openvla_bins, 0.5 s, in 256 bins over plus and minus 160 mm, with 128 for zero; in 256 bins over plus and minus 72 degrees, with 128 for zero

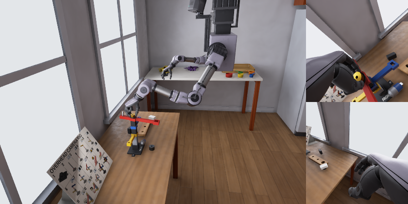R 142 -239 2139, 3 99 -10, -100 4 4, 48, tips 15 16 124, 23 78 126, 5 79 125, -11 40 66, -27 38 59. L -134 83 1432, 6 93 37, 95 6 -30, 22, tips 16 -28 124, 22 -64 125, 5 -65 125, -12 -42 56, -27 -39 52. Base. Camera 897, -5 -92 -38

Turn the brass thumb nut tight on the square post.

128 128 128 128 128 128 127 128 128 128 128 128 128 128 128 128 128 128 128 128 128 128 128 127 128 132 201 158 24 127 147 135 129 118 131 128 118 132 128 128 128 128 128 128 128 128 128
